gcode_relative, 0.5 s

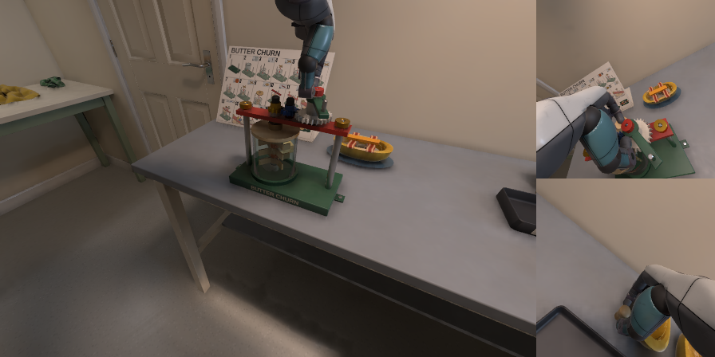R 947 -397 41, 0 -1 -100, 99 13 0, 15, tips 21 33 153, 23 82 155, 9 55 93. L 688 165 243, 0 1 -100, -98 -18 0, 17, tips 24 -32 133, 25 -84 136, 9 -54 92. Base. Camera 262 39 369, 71 36 -61, 45 -89 0

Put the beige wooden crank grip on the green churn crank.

T1 G91 G1 X0.0 Y0.0 Z0.0 A0.0 B0.0 C0.0 S0.0
T1 M100 (thumb) 0.2 5.6 -0.8
T1 M100 (index) 0.7 -8.4 -1.7
T1 M100 (middle) 0.0 -0.1 -1.5
T2 G91 G1 X0.0 Y0.0 Z0.0 A0.0 B0.0 C0.0 S14.8
T2 M100 (index) -0.1 -0.8 -1.1
